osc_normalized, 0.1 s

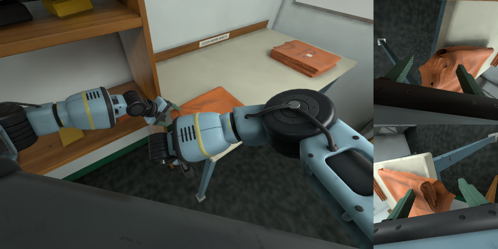R 453 27 832, 47 -48 -74, -53 52 -67, 88. L 601 176 833, 47 -47 -74, 53 -52 67, 87. Base. Head 12 52. Camera 166 15 1351, 61 12 -78, 20 -98 0

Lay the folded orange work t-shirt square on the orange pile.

[0.011, -0.012, -0.016, 0.001, -0.007, 0.000, -0.45, 0.010, -0.010, -0.016, 0.000, 0.000, 0.000, -0.46, 0.000, 0.000, 0.000, 0.000, 0.000]
